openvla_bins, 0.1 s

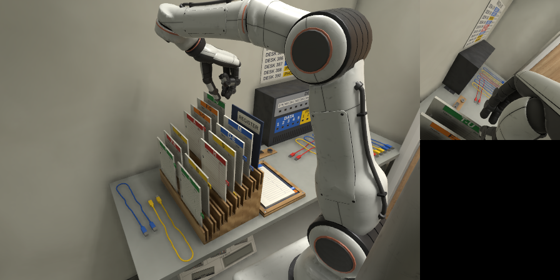R 40 -160 856, 13 81 58, 84 -40 36, 12, tips 21 50 176, 34 83 178, 9 83 178, -14 56 94, -30 56 85. Base. Camera 705, -1 -85 -53

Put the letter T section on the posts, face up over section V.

128 134 131 128 128 128 22 128 128 128 128 128 128 128 128 128 128 128 128 128 128 128 128 128 128
